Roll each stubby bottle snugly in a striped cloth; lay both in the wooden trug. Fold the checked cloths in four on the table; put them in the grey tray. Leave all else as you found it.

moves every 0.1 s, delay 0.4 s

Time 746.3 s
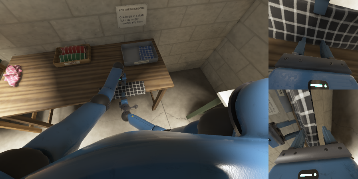C562 R482718348482544588509590457061e552656257 L477708371500600499402499480049e463630295

R501494493500500500492
R502494493
R501493494500500500492
R501494495 L500502500
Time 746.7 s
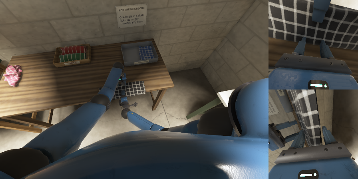C562 R482717351482544588509590457056e551656258 L477708371500600500402500480049e463630295

R501494496500500500492 L500505500
R501495496 L500507500
R500497497500500500492 L500507499
L500506499
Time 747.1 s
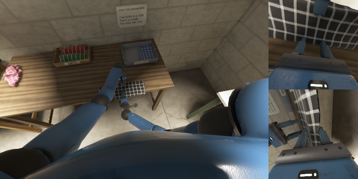C562 R482714348482544588508590457040e554656256 L477708371500600500402500480049e463630295

R500501499501500500492 L500505500
R500502499 L500505500
R500502499500500500493 L500504500
R500501499 L500502500
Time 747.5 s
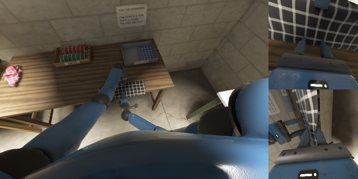C562 R482712347482544588509590457024e555657255 L477711371500600500402500480049e463629296

R500501499500500500497
hold
R501501500500500500497
L499503500500500500492
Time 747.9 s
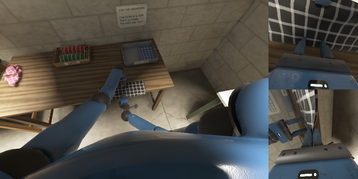C562 R482713346482544588509590457008e555657255 L477713372500600500402500481049e464628297

hold
hold
L500503500500499500504
L500503499500499500494
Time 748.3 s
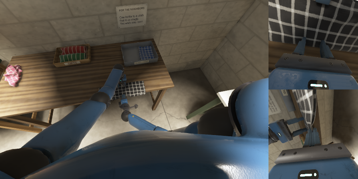C562 R482713347482543589508590458003e555657255 L477713372500600500402500481049e463628298

L500503499500500500500
hold
hold
hold
